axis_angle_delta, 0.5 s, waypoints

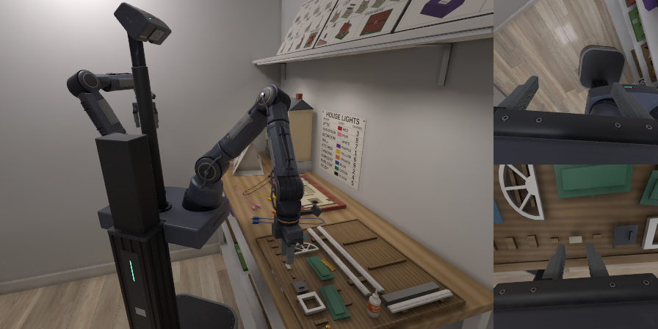R -128 -537 942, 0 0 -100, -81 -58 0, 31. L 321 311 1231, 0 0 -100, 0 -100 0, 110. Base. Camera -807 -672 1471, 89 34 -32, 34 -94 -3

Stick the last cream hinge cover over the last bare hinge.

right position: 0.0 0.1 -2.9; rotation: 0.10 0.00 -1.00 0.2
left position: 0.0 0.0 0.0
base: 0.0 0.0 0.0
